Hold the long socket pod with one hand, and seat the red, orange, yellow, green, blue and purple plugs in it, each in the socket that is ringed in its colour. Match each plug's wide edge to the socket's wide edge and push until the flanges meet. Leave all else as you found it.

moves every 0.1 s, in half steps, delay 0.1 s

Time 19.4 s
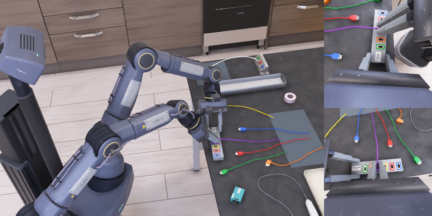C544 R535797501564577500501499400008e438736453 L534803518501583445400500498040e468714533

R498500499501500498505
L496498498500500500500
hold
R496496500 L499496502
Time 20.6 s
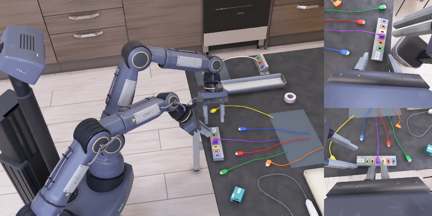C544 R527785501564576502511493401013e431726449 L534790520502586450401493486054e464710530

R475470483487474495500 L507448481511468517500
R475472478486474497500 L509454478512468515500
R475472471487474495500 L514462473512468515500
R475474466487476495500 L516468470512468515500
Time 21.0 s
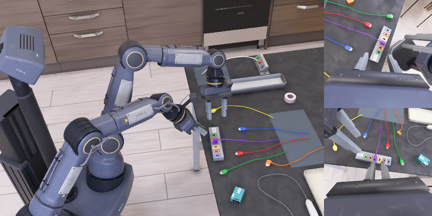C544 R522779497566575508530484406022e427718442 L537780516501591458409484463048e461707526

R475478466487476495500 L516476470510466514500
R476478465487474495500 L517480468511466513500
R476478460485474494500 L520486465512466511500
R478478457485476494500 L521492464512466511500
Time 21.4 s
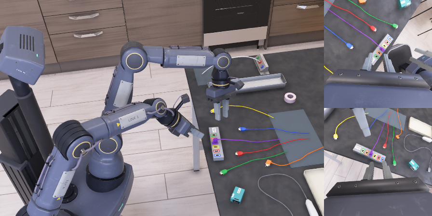C544 R518775490567573513545473415023e423711433 L541775509501594466422479440029e462707524

R477482458486476493500 L519498465512466511500
R477482454486476493500 L519502465512466511500
R474482455486476493500 L519510463513466509500
R477482454486476493500 L520514465512466506500
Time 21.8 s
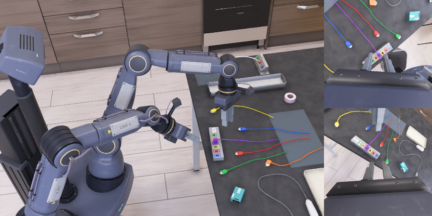C544 R513771480568571517558462428023e418705423 L545775502500597475441480422029e467708521

R477482454486476493500 L518520466512466506500
R476482451486476493500 L516524470512464506500
R477482454486476493500 L515530472512464506500
R477482454486476493500 L514534473512466504500
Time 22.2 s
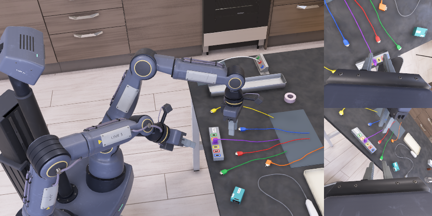C544 R509767471569570522567452443023e412701411 L550780495501599484464486408029e472710516

R477482454487476491500 L513540475512466504500
R475482453487476491500 L511544479512464502500
R475482458485476490500 L508548484512464502500
R477480458485478490500 L506552489512464502500
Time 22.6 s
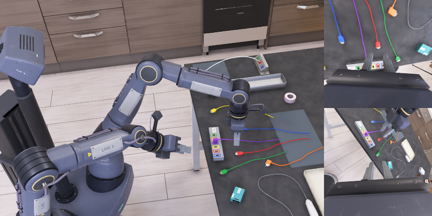C544 R504764461569567527572442461023e406700400 L553789491501600493489493401029e477712511

R481482467489482492500 L503546495511470501500
R483486476492486494500 L500536496509478500500
R489492487496492495500 L499520497504488500500
R494496495 L498506499
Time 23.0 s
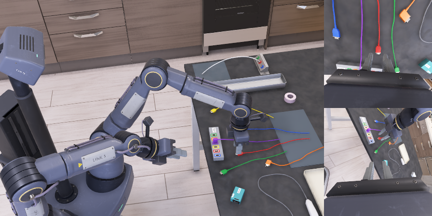C544 R501761455569566530572436475023e401699392 L554799489500600501509501400029e481714507

hold
R498498499500500500500
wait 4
R496500498
hold
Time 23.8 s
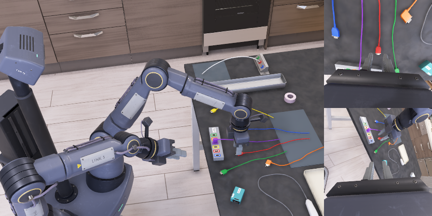C544 R501761455569565530572435475023e400699392 L554799489500600501509501400029e482714507

R498500499
hold
hold
hold
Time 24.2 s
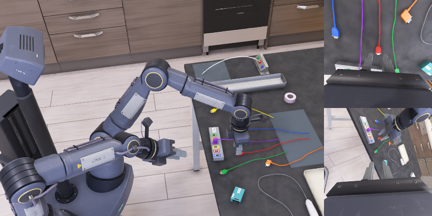C544 R501761455569566530572435475023e400699392 L554799489500600501509501400029e482714507

L496514498
L496530498
L496534500
L497522501
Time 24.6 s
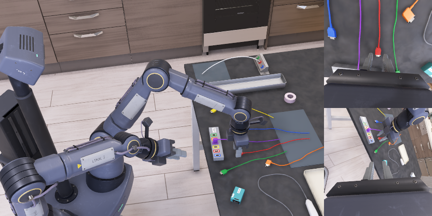C544 R501761455569566530572435475023e400699392 L554803489500600501509501400029e483715506

L497510501
hold
hold
L498498499498500499471
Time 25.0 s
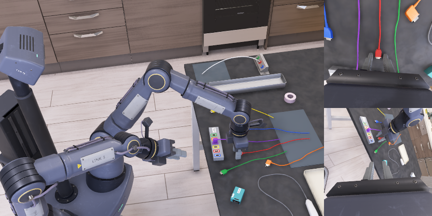C544 R501761455569566530572435475023e400699392 L554806489500600501509501400029e484716506

hold
hold
hold
hold
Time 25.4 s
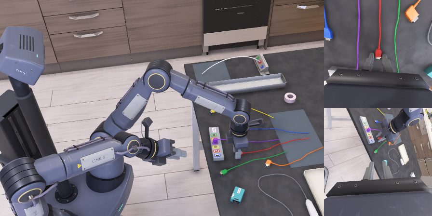C544 R501761455569566530572435475023e400699392 L554806489500600500509500400018e483716507

hold
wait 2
R500500500498500499500 L496484498500496500500
R504500502497500496500 L496472498500490500500
R511502506497502492500 L498464499500478500500
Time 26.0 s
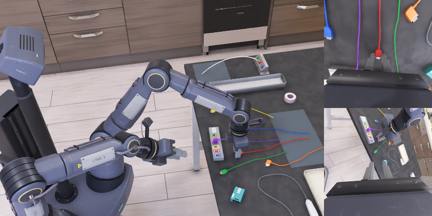C544 R501761455570565530572434476023e401699392 L553803489500600500512500401018e483715507

R516502508495504488500 L499466497500466500500
R521504511491504486500 L497466494500460500500
R521502511492504485500 L497466494499462502500
R523504512492504485500 L498464490499462502500
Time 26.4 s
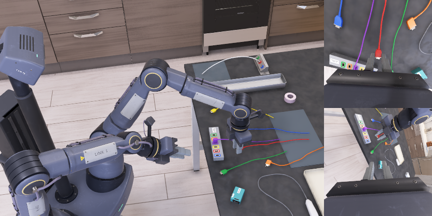C544 R505762457575561525566428477023e402699397 L553797489500600500534500406018e481714506

R521504511494504486500 L497466489499460502500
R521504511494506486500 L496468487500460500500
R520502513492506485500 L496468487500462500500
R522502514491506486500 L497468485500462500500
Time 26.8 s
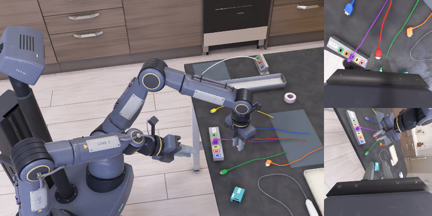C544 R511763460583553519556420479023e403698410 L553790486499600499562500422018e479712503

R521502511491504486500 L497468485497462501500e496496498
R521504511491504486500 L496470482499462502500e499498497
R521504516492504485500 L498468483499460502500
R522504514492506485500 L497470480499460502500
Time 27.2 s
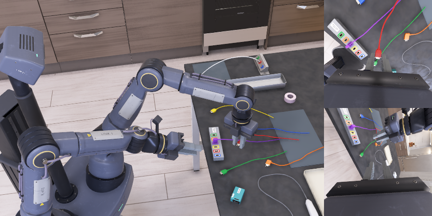C544 R516764463587547514548414483023e405699418 L553784483499600498580500440018e479711503

R521502511491506486500 L496472482500460500500
R521502511491506486500 L495472479500460500500
R520502513493506487500 L497474480499462502500
R522504514491506486500e519518541 L497474480499462502500
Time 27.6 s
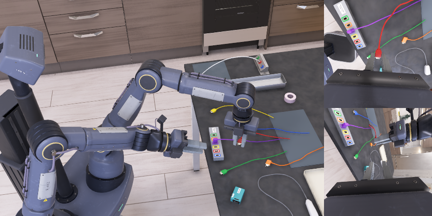C544 R521765465592538508539409486023e408701426 L553779479499600497594500465018e478710500

R523504512491506486500 L496476482499460502500
R521502511491506486500 L494476481499460502500
R522502509491506486500 L497478480499460502500
R520502508491506486500 L498480483501462503500
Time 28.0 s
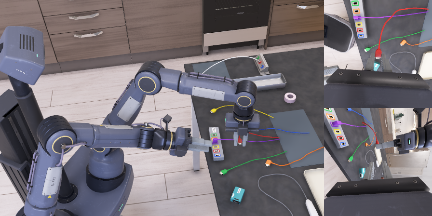C544 R526766468595530501530405490023e412705434 L552774475498600496600501493018e478710498

R522502509491506486500 L496482482501462503500
R522500509491506486500 L496484482499462502500
R521502507491508486500 L497484485499462502500
R521502507491508486500 L498486487499460502500
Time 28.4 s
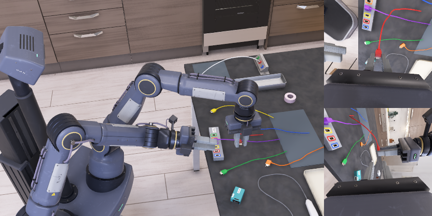C544 R531767470598521495520402495023e416710440 L552771472498600495598503522018e478710495

R521502507492506489500 L496488487499462502500
R524500506490506488500 L495490488501462503500
R523500503491508486500 L496492491501462503500
R523500503491508486500 L497496492501460503500
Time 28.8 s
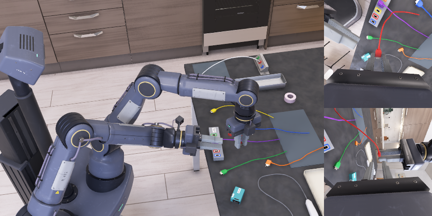C544 R537768471599512489512401501023e421716447 L552769470497600494588505548018e478710493

R521498502492508489500 L497496492499462502500
R520498501493506492500 L497498496499468502500
R513500500495504493500 L496500498499474502500
R506500501497502494500 L496500498500486500500
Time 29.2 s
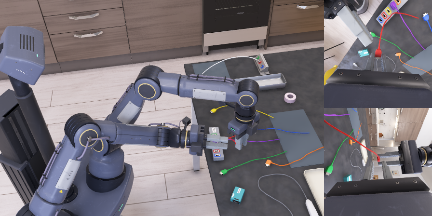C544 R542768472599504484505400506023e425722452 L552769469497600493572507569018e477710491

L498498499
hold
hold
R512498499
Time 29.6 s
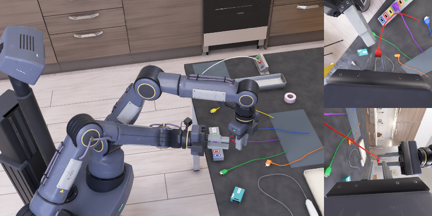C544 R542768472599502483503400507023e426724453 L552769469497600493569507572018e477710491

R526498498500502500500
R533498497
R530498498
R521498499501500498500
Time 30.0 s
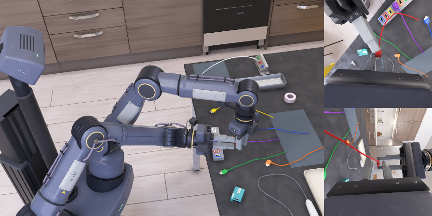C544 R548768472598502482503400507023e429726453 L552769469498600493570507572018e477710491

R512498499
R504498497
hold
hold
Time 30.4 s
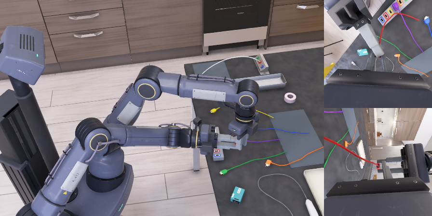C544 R551768472598501482503400507023e431728453 L552769469498600493570507572018e477710491

R497498501500500500478
hold
hold
hold
hold
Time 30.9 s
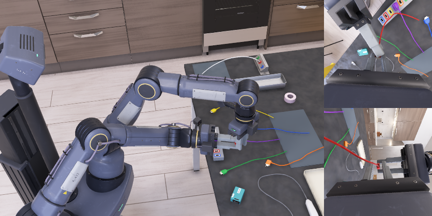C544 R551768472598501482503400507023e431728453 L552769469498600493570507572018e477710491

hold
hold
hold
L496498498500500500511
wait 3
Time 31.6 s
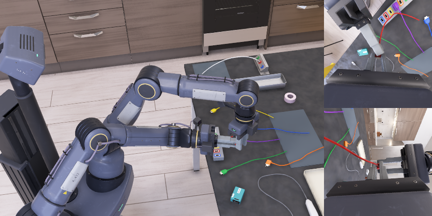C544 R551768472598501482503400507008e431728453 L552769468497600493570507571018e477710491

hold
hold
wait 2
L497480501
L498462504
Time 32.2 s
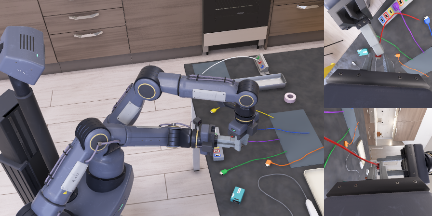C544 R551768472598501482503400507008e431728453 L552769468497600493570507571029e477710491

R496496498510500503500 L497454505497504501500
R496498500519500507500 L496460507494508499500
R492498503528498510500 L496468512490512497500
R488500505534498513500 L493476519488514498500
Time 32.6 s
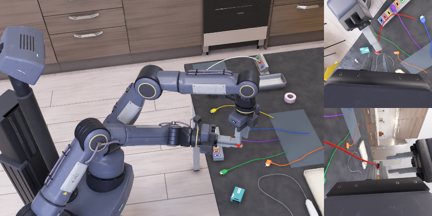C544 R550768472598506482506400498008e431727452 L552760470498599490572508569029e477710492

R486500506536500514500 L490486528486516497500
R484502510535502516500 L487492534486516497500
R479502514535504516500 L485496542487516495500
R477502513533504515500 L483502545487516495527
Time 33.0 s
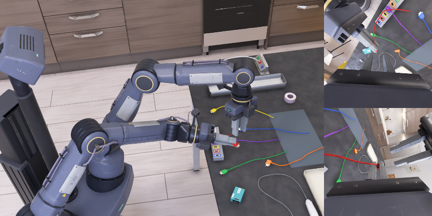C544 R548769474597521485516405473008e430723446 L550758476498598481580513559029e475708498

R475504514533506515500 L480508551487514495500
R474504516535506516500 L480512555487514495500
R471506516535508516500 L480516560487516495500
R471508516533508515500 L480518560488516494500
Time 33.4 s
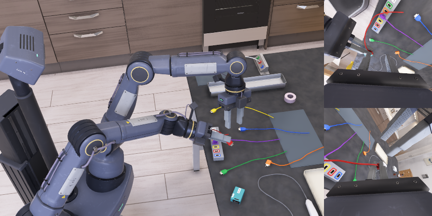C544 R543770477593535488524417450008e430719442 L547760487499596471586516548049e470706506

R470510518532510517500 L477524560488514494500
R470510518532510517500 L476526564488514494500
R472510519532512517500 L477530562488514494500
R472512519532512517500 L477532560488514494500
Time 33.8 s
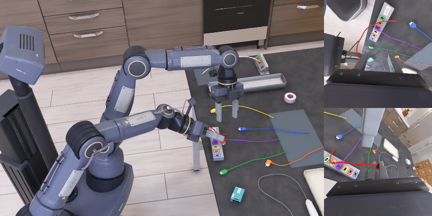C544 R537772481588547491529434431008e430717439 L543766500499593463592516537056e466705513

R473514517529514518500 L477536560486514493500
R473516517529514518500 L479538557487514491500
R475520518529516518500 L478542554487514491500
R478520516529516518500 L479542548489514492500
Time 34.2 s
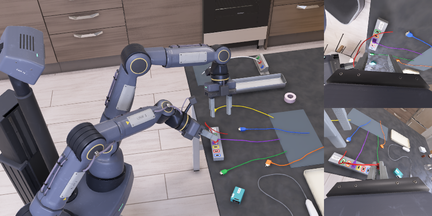C544 R531776486579561495527458414008e431717436 L538775514500588452596513524056e465706519

R481522515528518519500 L481544544489514492500
R484524514527518518500 L482544538489514492500
R487526511527520518500 L485546533488512489500
R490528511527520518500 L488546523488512489500
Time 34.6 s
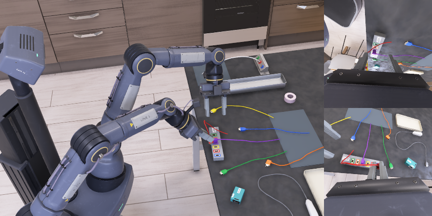C544 R529781489571571498520476405008e433719436 L535783522500584446598509515056e467708521

R494530508524520519500 L488546514488512489500
R499532506522520518500 L490544506487512491500
R501530503520518517500 L493538501489510492500
R502522501516514513500 L497530496492508494500
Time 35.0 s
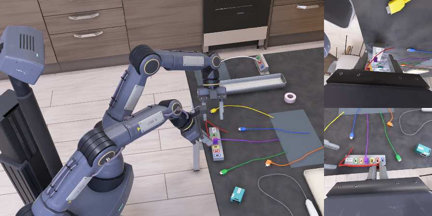C544 R528789490559581501506497400008e439724436 L534794525502578437600502505056e473713525

R500512500508508506500 L497514496
L496504498499502497500
hold
hold
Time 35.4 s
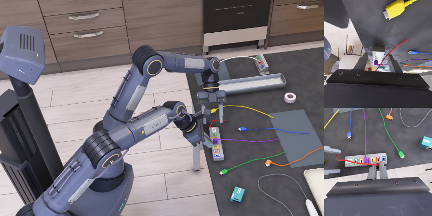C544 R529790491556582502503501400008e440726436 L534797524502577436600500503056e474714525

hold
hold
R501498498 L499512484
R505498498 L501528471
R505498498 L501532469
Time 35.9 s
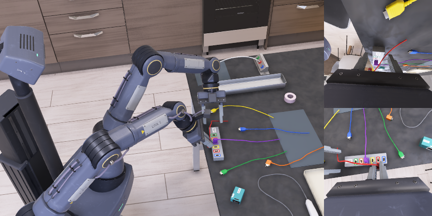C544 R529790491557582502503501400008e440726436 L534797523502577436600500503056e474714525

R504498500 L500524478500500500460
R506498501 L498514487500500500460
R509500500501502498500 L498504495500500500460
R507500499 L498498499501500498460
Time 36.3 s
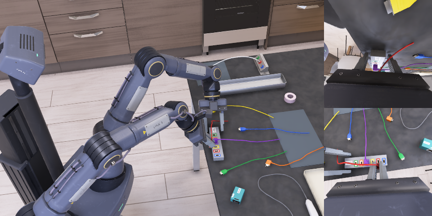C544 R531790491557582502503501400008e441727436 L534803518501577436600500503046e476715525

R505500498 L498498499501500498490
R507504499 L498498499500500500490
R509508500 L498498499500500500490
R509514500
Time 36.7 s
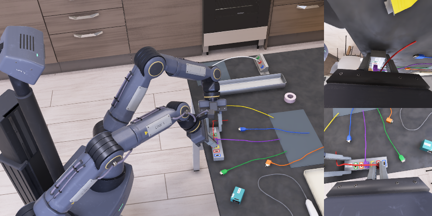C544 R533791491557582502502501400008e442729437 L534803518502576436600500503040e476715525

R507518499499502497500
R505516498
R500510500
hold
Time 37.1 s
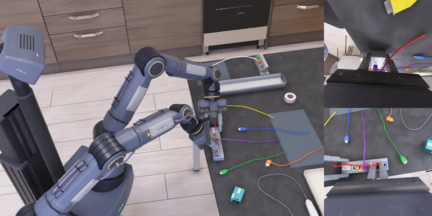C544 R535795491558582501501500400008e444731438 L534803518502577436600500503040e476715525

hold
hold
hold
R498498499
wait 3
R498500499
R498502499499498502500
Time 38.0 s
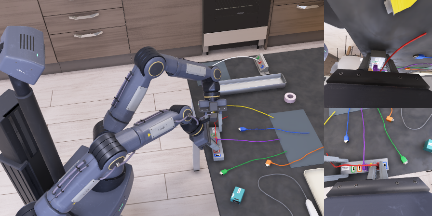C544 R535795491558582501501501400008e444732438 L534803518502577436600500503040e476715525

R498504499
R498504499
R498504499
R498506499
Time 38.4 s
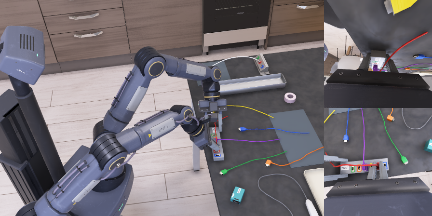C544 R535796491557582501502500400008e444732438 L534803518502577436600500503040e476715525

R501506498
R503506499
hold
hold
hold
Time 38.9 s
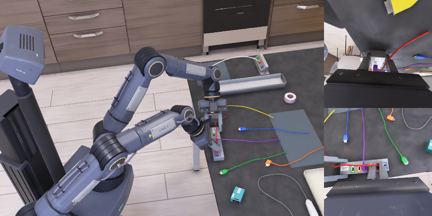C544 R536796491557582501502500400008e445733439 L534803518502577436600500503040e476715525

R498508499
R496512498
R496514498
R496516500
R494518499
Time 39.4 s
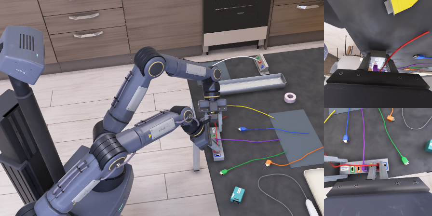C544 R536797491558581501502500400008e444732438 L534803518502577436600500503040e476715525

R494518499500500504500
R494518499
R496520500
hold
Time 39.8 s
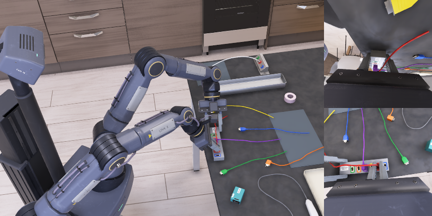C544 R536797491558582502502501400008e444732438 L534803518502577436600500503040e476715525

R496520500
hold
R494520499
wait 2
R496508500
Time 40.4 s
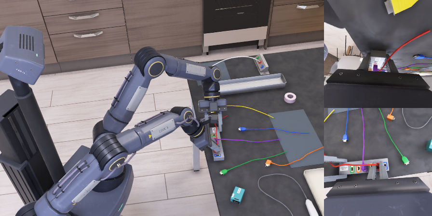C544 R536797491558582502502501400008e445733438 L534803518502577436600500503040e476715525

R496498500
R494496499
hold
hold
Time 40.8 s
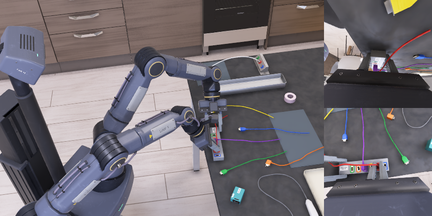C544 R535797491556583501502500400008e445733438 L534803518501577436600500502040e476715524

hold
R498494499
R498492499
hold
hold
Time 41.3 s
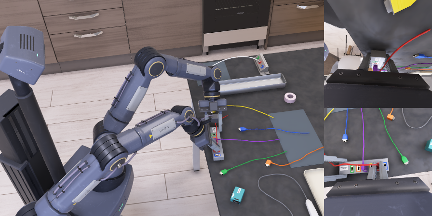C544 R535797491556583501502500400008e445733438 L534803518502576435600500503040e476715525

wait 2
R497498501501500498500
R497500501
R498500499502500496510 L496498498502500501514
R496500498501500498505 L496498498
